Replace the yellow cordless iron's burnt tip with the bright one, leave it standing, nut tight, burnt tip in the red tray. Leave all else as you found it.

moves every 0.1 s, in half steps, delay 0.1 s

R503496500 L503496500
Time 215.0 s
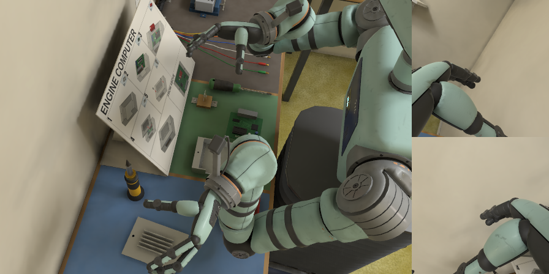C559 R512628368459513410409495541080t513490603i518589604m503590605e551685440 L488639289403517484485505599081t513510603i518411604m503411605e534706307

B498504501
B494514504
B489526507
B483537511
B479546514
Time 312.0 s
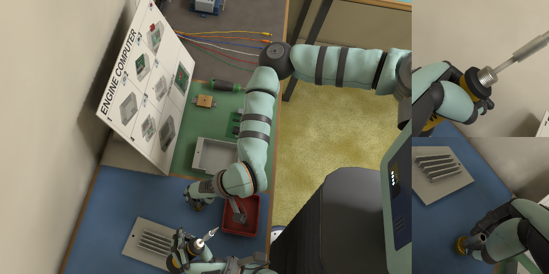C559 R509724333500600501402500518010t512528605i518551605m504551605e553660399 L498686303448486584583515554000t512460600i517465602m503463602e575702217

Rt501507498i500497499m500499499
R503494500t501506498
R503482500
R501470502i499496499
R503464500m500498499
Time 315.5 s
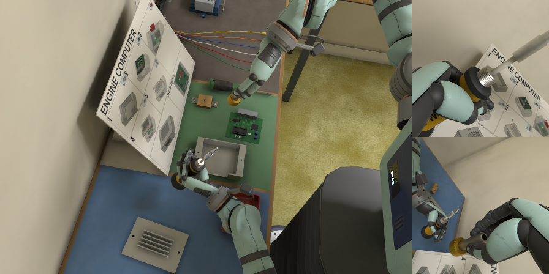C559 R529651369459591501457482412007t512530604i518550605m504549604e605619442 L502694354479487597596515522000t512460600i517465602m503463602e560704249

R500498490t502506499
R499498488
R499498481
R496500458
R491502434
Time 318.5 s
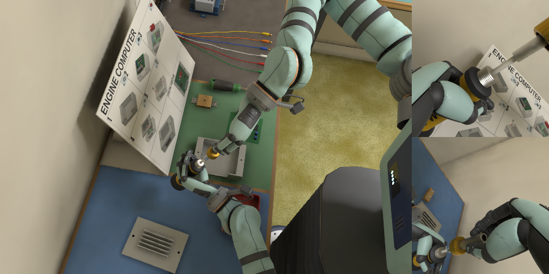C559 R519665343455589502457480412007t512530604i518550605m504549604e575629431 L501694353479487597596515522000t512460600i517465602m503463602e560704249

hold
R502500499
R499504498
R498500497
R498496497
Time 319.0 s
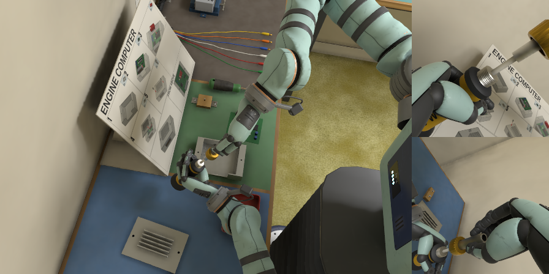C559 R518666343455589502457480412007t512530604i518550605m504549604e575630431 L501694353479487597596515522000t512460600i517465602m503463602e560704249

hold
R502496499
hold
hold
hold
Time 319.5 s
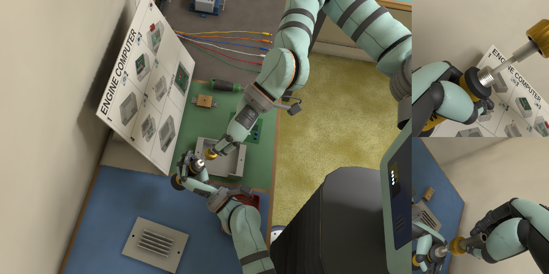C559 R517665343455589502457480412007t512530604i518550605m504549604e575630431 L501694353479487597596515522000t512460600i517465602m503463602e560704249

hold
R500498497 Li497525481
R500500497
R502502499
R502502499
R500502497
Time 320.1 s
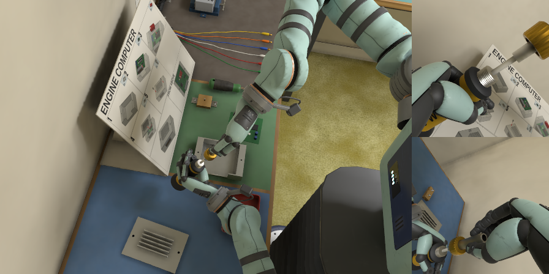C559 R517666343455589502457480412007t512530604i518550605m504549604e575630431 L501694353479487597596515522000t512460600i517465603m503463602e560704249

R500502497
hold
R502500499
hold
hold
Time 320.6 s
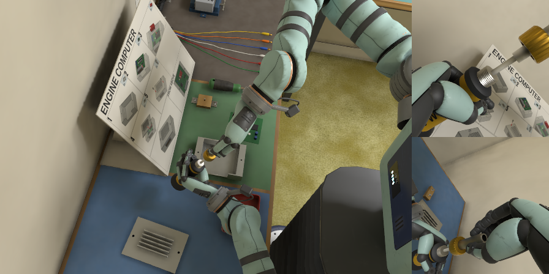C559 R517667343455589502457480412007t512530604i518550605m504549604e574631431 L501694353479487597596515522000t512460600i517465603m503463602e560704249

R499508498
R493520498
R493524498
R492522499
R494520499
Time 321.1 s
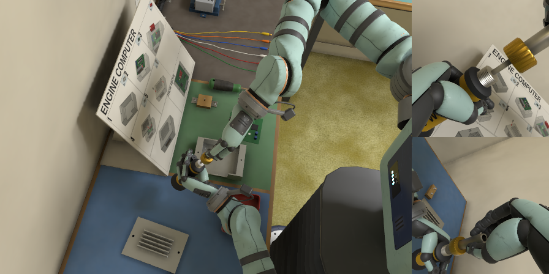C559 R515671343455589502457480412007t512530604i518550605m504549604e574634430 L501694353479487597596515522000t512460600i517465603m503463602e560704249

R496516498
R496512498
R496510498 Li497526479
hold
hold
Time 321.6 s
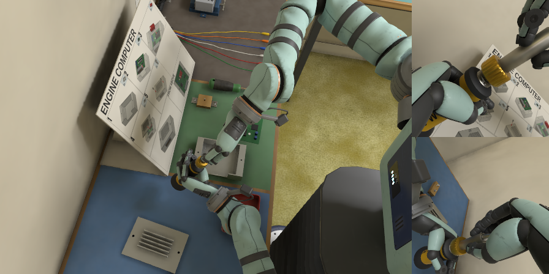C559 R513676343455589502457480412007t512530604i518550605m504549604e573638430 L501694353479487597596515522000t512460600i517465603m503463602e560704249

hold
Rt500503499i500498500m500499500
Rt500501500i500499500m500499500
R502498499t500499500i500501500m500501500
Rt500498500i500502500m500502500
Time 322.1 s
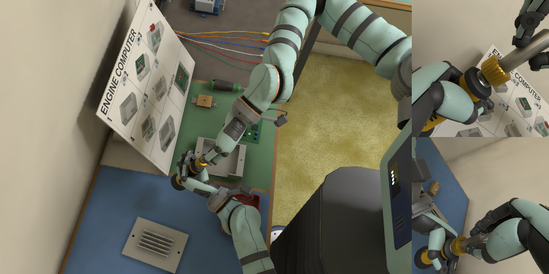C559 R513676343455589502457480412008t512529604i518551605m504549605e573638430 L501694353479487597596515522000t512460600i517465602m503463602e560704249

Rt500498500i500503500m500503500
Rt500497500i500503500m500503500
Rt500494500i500504500m500505500
hold
Rt501496500
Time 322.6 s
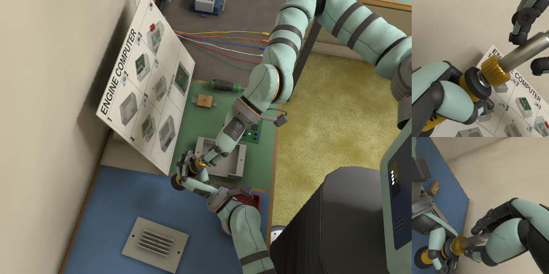C559 R513677343455589502457480412017t512525604i518555605m504554605e573638430 L501694353479487597596515522000t512460600i517465602m503463602e560704249

Rm500502501
hold
hold
R499500498499490486500t500494500i500505500m500505500
R494502499497482470500t500492500i500508500m500507500
R492502499498478464500
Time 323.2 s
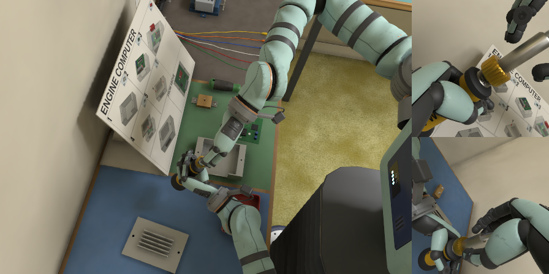C559 R513677343462593499460483410026t513520604i518559605m504559605e572636429 L502694353479487597596515522000t512460600i517465602m503463602e560704249

R489504498499474461500
R488510497503464460500
R489516496510450463500t500502500i500498500m500498500
R490520493521432472500t500506500
R493520490533418483500t500502500
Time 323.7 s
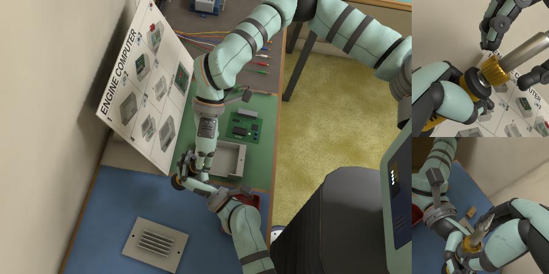C559 R510681343498600498492498400035t513515604i518563605m504563605e563635421 L501694353479487597596515523000t512460600i517465602m503463602e560704249

R499512488540410493500t500504500i499498500m500498500
R504502489543406498500t500502500i500498500m500497500
R507496492543404501500t500504500i500495500m500495500
R506496495541408502500t500504500m500495500
R508498497534426502500t500504500i500495500m500495500
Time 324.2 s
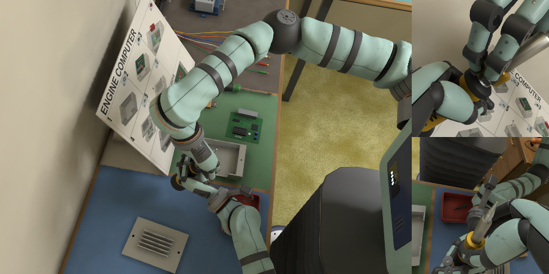C559 R509684342490594531571529436025t513520604i518559605m504558605e548633394 L501694353479487597596515523000t512460600i517465602m503463602e560704249

R506498498526446501500t500501500i499500500m500499500
R504498499516470501500t500505498i500498499m500499499
R503496500504496502500t500510497i500495498m500498498
R502496503491522502500t501512496i500493498m500497498
R501496504481546501500
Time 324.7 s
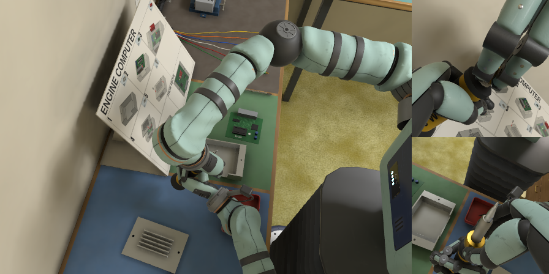C559 R509684342478589540586537465020t513523604i518556605m503556605e546630383 L501694353479487597596515523000t512460600i517465602m503463602e560704249

R501496504470572500500t501507499i499496500m500497500e513512558
R501496504460590500500i499495499
R499496506457598502500t501509498m500496499
R500496507456600501500t502512497i500494498
R502496509456602501500e561528606
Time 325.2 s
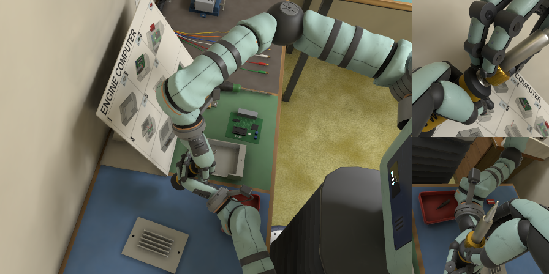C559 R509684342500599516533515407020t512523604i517556605m503555605e551634402 L501694353479487597596515522000t512460600i517465602m503463602e560704249

R503498508456602501500t502513497i500493498m500496499e568520599
R504498505456598501500e570512585
R504498505460592500500
R505498504466576501500
R506498501474558502500
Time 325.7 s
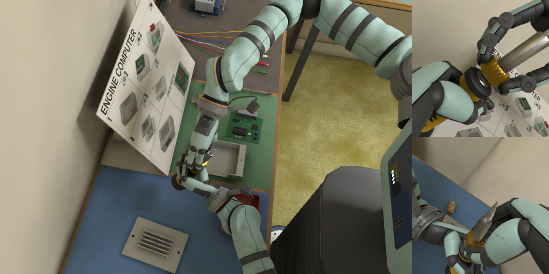C559 R509684343496597477446478419019t513524604i518556605m503555605e568637426 L502694353480487597596515522000t512460600i517465602m503463602e560704249

R506498498480544500500
R505500496482538499500t501510498i499494499
R506500498482542499500t501508498i499495499m501497499
R504498499480548500500t502510498i499494499m501496499
R504500499477556502500t502511497i500493498
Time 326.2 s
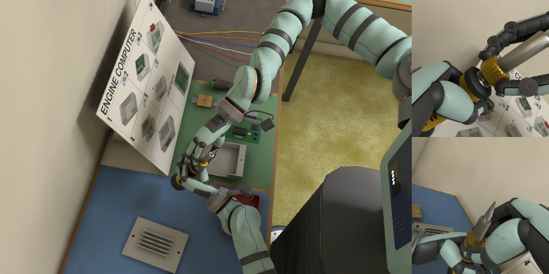C559 R509684343483591463418466455019t512524604i518556605m503556605e575641432 L502694353479487597596515522000t512460600i517465602m503463602e560704249

R504500499474566502500t502512496i500492497m500495498
R506500498468574501500
R506500498467578502500i499492498
R506498498467580502500
R505498496468578501500t502509498i499494499m500496499
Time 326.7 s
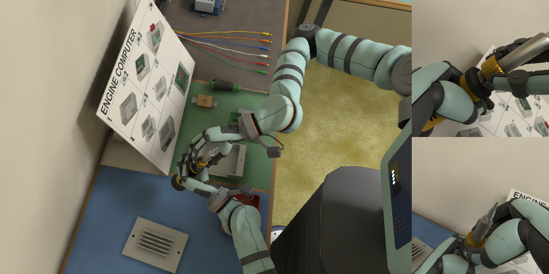C559 R510684343455579459411462525019t512524604i518556605m503555605e578670426 L502694353479487597596515523000t512460600i517465602m503463602e560704249

R506500495473568500500t501503499i500498499m500499499e492604392
R506500495477556499500t500499500i501500500m500501500e498580400
R505498496487532500500t500499500i501501500m500502500
Rt500499500i500502500m500502500
R503498500502502499500t500498500i500502500m500503500
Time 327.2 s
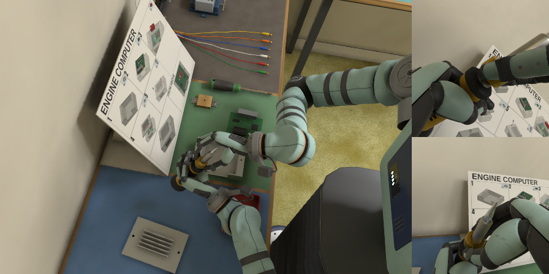C559 R510684343437571469434472570023t512522604i519557605m503557605e577694402 L501694353479487597596515523000t512460600i517465602m503463602e560704249

Rt500494500i500506500m500506500
Rt500494500i500506500m500506500
Ri499504500
hold
R503498498503498500500t501498500
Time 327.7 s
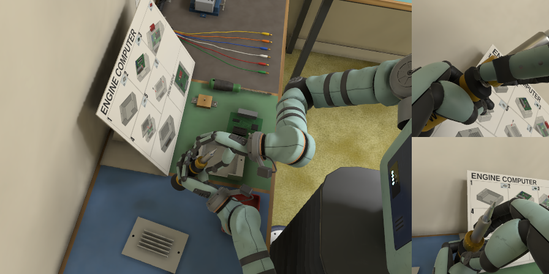C559 R510684343437572470434472570035t512516604i518563605m503563605e577694401 L501694353479487597596515522000t512460600i517465602m503463602e560704249

R502496496520486503500 L504496502504502502500
R502494496535468504500 L504494502508504501500
R500496497537446500500m501500500e482404593 L502494503508504501500
R498496501534434495500 L502494503508504501500
R501494504521456495500
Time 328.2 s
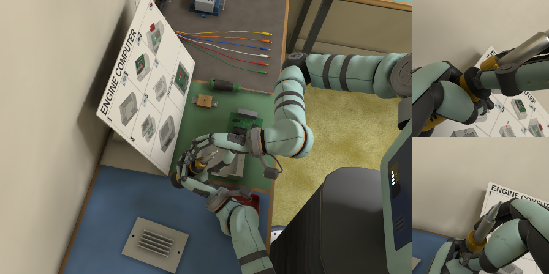C559 R509684342446578470418458538036t513515604i517564605m503564605e574683413 L502693354482481596597515521000t512460600i517466602m503463602e560704250

L503496500
hold
hold
R499496498515466496500
R497496500531432492500
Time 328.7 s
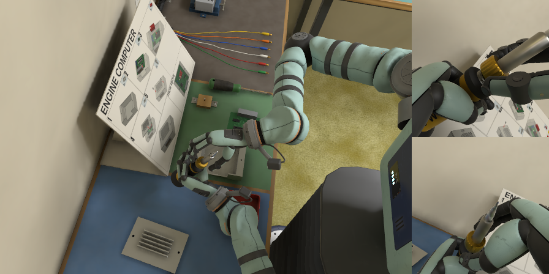C559 R510684342453582468412458521036t513514604i517564605m504564605e574673421 L502693354483479596597514520000t512460600i517466602m503463602e559704250

R498494501534424492500
R499494498531428492500e496390528
R498492497527436493500
R498492497525442494500
R500492497522450493500
